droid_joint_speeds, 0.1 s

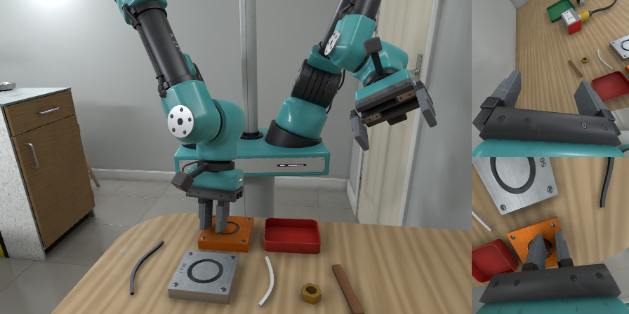R joints -12 46 108 120 -31 80, 553 -73 834, 24 -7 -97, -28 -96 1, 20. L joints -8 19 137 11 -38 120, 562 231 1015, 88 -16 -44, -39 -78 -49, 94. Camera 1085 0 1165, -94 -5 -35, -4 100 -4

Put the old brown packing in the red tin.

[0.00, 0.00, 0.00, 0.01, 0.00, -0.02, 1.00, 0.00, 0.00, 0.00, 0.00, 0.00, 0.00, 0.00]
